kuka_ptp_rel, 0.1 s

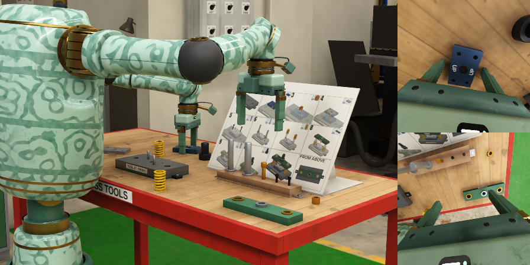R joints 90 70 -76 107 133 -122 64, 438 -379 194, -1 0 -100, 26 -97 -1, 110. L joints 74 33 -81 76 103 -99 22, 546 213 13, 0 0 -100, -78 -62 0, 84. Torso joints 350. Base. Camera -397 -1616 439, 47 87 -18, 88 -47 0

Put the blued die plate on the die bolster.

L: PTP_REL {A1 0.07, A2 -0.07, A3 0.02, A4 -0.14, A5 0.08, A6 -0.08, A7 -0.05}
L: GRIP(43.6)
